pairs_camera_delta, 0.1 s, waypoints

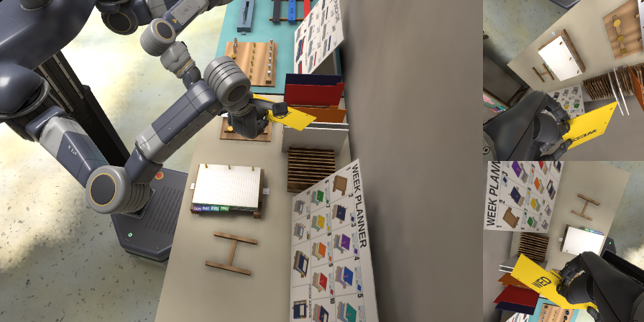R 58 -116 778, 46 -35 82, -21 85 48, 0, tips 15 41 124, 23 53 125, 6 53 125, -10 40 65, -22 39 59. L -24 -160 817, 97 22 9, 23 -85 -47, 0, tips 14 -42 124, 21 -52 125, 7 -52 125, -10 -43 56, -22 -42 51. Base. Camera 956, -5 -55 -84

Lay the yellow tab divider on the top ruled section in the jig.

R: position x=+0 y=+0 z=+0 rotation rx=+0.3 ry=-0.2 rz=+0.9 grip=+1 thumb thumb_x=+2 thumb_y=+19 thumb_z=-8 index index_x=-1 index_y=-9 index_z=-3 middle middle_x=-1 middle_y=-9 middle_z=-5 ring ring_x=+0 ring_y=+0 ring_z=-3 little little_x=+0 little_y=+0 little_z=-2 | L: position x=-3 y=-1 z=-1 rotation rx=-0.5 ry=-0.2 rz=-0.1 thumb thumb_x=+0 thumb_y=+1 thumb_z=+0 index index_x=+0 index_y=-1 index_z=+0 middle middle_x=+0 middle_y=-1 middle_z=+0 ring ring_x=+0 ring_y=+0 ring_z=-1 little little_x=+1 little_y=+1 little_z=+1 | base forward=+0 left=-1 turn_left=+0.0
